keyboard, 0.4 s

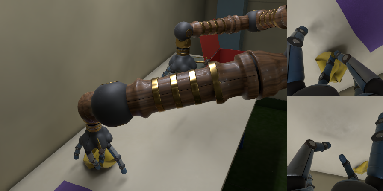R 158 641 1245, 0 100 0, -84 0 -55, 45, tips 0 -32 179, 146 0 158, 0 32 178, -146 0 157. L -219 820 939, 0 100 0, -41 0 -91, 0, tips 0 9 183, 116 0 177, 1 -9 183, -116 0 177. Base. Camera 870, -2 47 88, 100 4 0

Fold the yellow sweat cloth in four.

L> d10 r46 s1
